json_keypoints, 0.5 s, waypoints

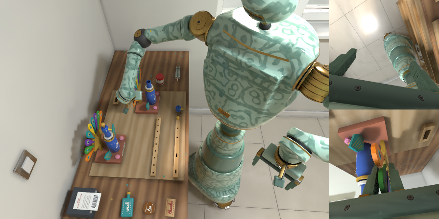R 293 -471 178, -45 -39 -80, 66 -75 0, 20. L 291 288 387, 0 0 -100, 0 -100 0, 110. Base. Camera 709 253 1126, -39 -45 -80, -71 70 -5
{"right": {"points": [347.4, -423.2, 274.5, 280.1, -455.7, 178.5, 306.3, -485.5, 178.4]}, "left": {"points": [291.2, 288.1, 506.5, 291.3, 223.0, 386.6, 291.2, 353.0, 386.5]}, "base": [0.0, 0.0, 0.000]}

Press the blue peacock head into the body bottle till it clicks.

{"right": {"points": [366.6, -406.1, 300.1, 299.4, -438.7, 204.1, 325.6, -468.5, 204.0]}, "left": {"points": [291.0, 288.1, 506.5, 291.2, 223.0, 386.6, 291.1, 353.0, 386.5]}}
